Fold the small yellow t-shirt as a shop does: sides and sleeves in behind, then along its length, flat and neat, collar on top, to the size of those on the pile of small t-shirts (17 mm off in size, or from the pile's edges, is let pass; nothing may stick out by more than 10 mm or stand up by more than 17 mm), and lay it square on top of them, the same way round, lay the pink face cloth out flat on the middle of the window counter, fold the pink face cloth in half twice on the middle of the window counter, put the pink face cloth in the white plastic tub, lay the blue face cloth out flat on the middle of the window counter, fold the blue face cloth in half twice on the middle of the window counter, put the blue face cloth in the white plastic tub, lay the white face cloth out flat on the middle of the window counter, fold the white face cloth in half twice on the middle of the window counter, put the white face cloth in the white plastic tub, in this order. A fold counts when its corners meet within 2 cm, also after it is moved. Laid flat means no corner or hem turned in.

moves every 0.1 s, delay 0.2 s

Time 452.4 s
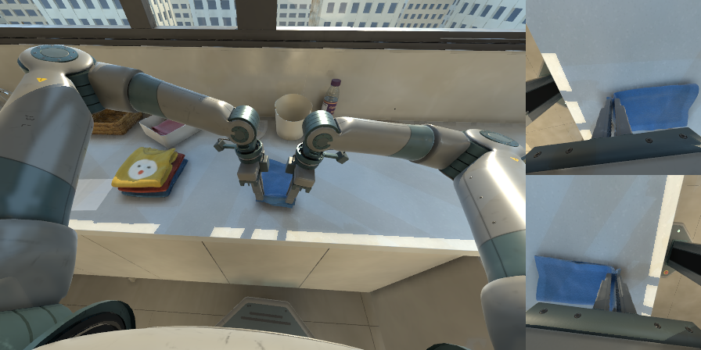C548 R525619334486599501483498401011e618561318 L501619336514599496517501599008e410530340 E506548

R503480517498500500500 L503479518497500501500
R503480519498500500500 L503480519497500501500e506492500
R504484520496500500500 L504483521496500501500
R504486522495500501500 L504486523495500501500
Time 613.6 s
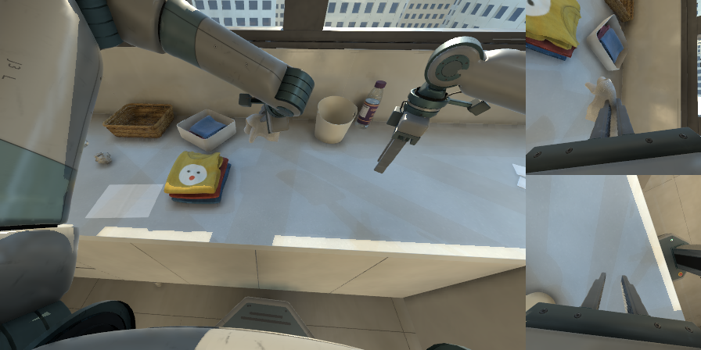C548 R591591341500600500442500419036e652535284 L503575389479561576484421559012e439499334 E506548

L464493525501490500500e486502500
L461493527502489500500e486503500
L459494528502489500500e486505501
L457495529502489500500
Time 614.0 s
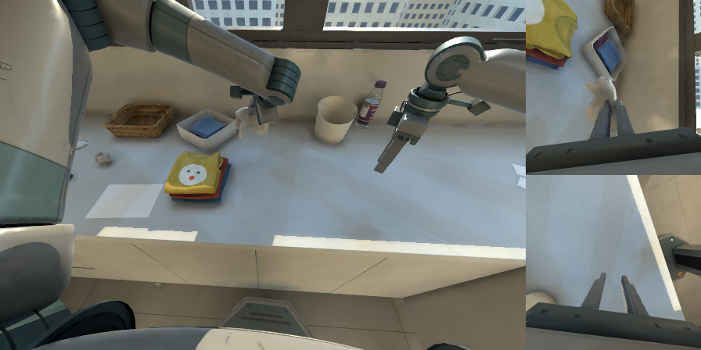C548 R591591341500600500442500419036e652535284 L492573397471560574479420557012e434500334 E506548

L455496530502488500500
L454497531502488501500
L453498531502488501500
L452499531502488501500e492511504
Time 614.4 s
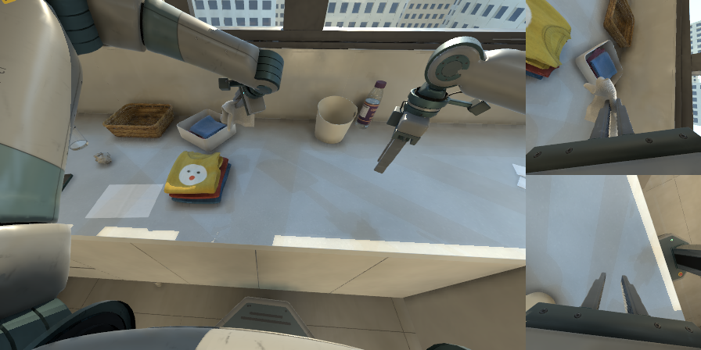C548 R591591341500600500442500419036e652535284 L478572407461559571471419552012e428502334 E506548

L451499531502488501500e493511504
L450499531502488501500e495512505
L450499531502488501500e496515506
L450500531502488501500e498516506
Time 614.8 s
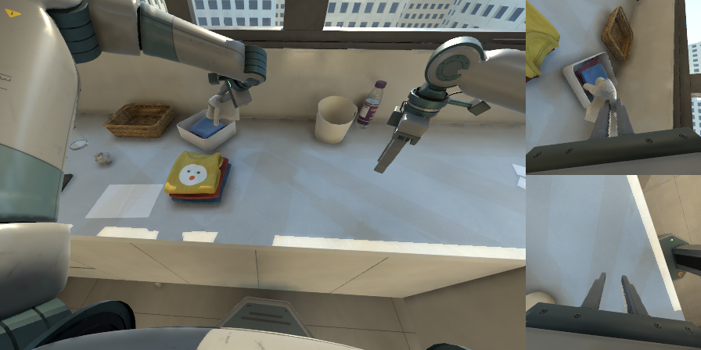C548 R591591341500600500442500419036e652535284 L463572418451558565465418546012e425505335 E506548

L451500530502488502500
L452499529502489502500
L453499528502489501500e499528511
L455500527502490501500
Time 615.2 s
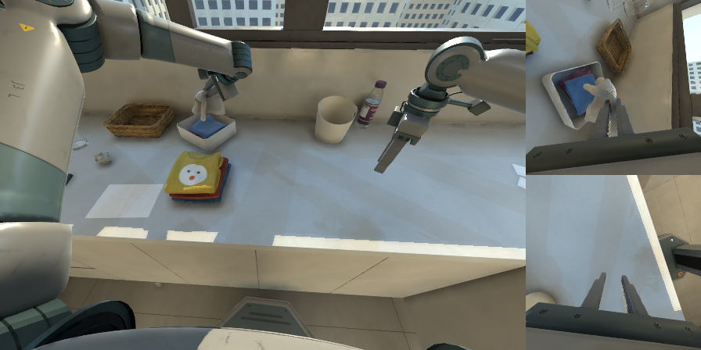C548 R591590341500600500442500419036e652535283 L446572430441556558460417539012e423509337 E506548

L455502525501491501500
L457504524501493501500
L460505522501494501500
L463506520501494501500
